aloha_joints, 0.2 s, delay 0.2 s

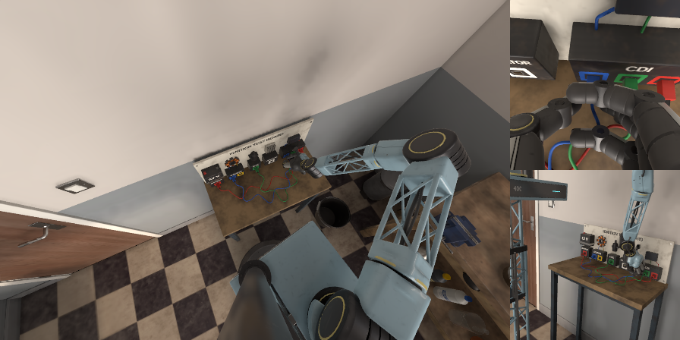R joints -19 83 33 103 -2 -24 29, 463 580 58, 10 61 -79, 99 -16 0, 21, tips 0 -30 176, 30 -19 145, 0 15 178, -30 -18 147. Torso joints 854. Base. Head 56 66. Camera -27 253 1132, 22 34 -91, 83 -56 0
[-0.326, 1.450, 0.568, 1.792, -0.044, -0.410, 0.509, 0.14, 0.000, -0.030, 0.176, 0.030, -0.019, 0.145, 0.000, 0.015, 0.178, -0.030, -0.018, 0.147, 0.854, 0.000, 0.000, 0.000, 0.982, 1.153]

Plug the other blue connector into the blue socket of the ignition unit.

[-0.308, 1.406, 0.566, 1.862, -0.035, -0.432, 0.509, 0.13, 0.000, -0.030, 0.176, 0.030, -0.020, 0.145, 0.000, 0.015, 0.178, -0.030, -0.018, 0.148, 0.854, 0.000, 0.000, 0.001, 0.982, 1.153]
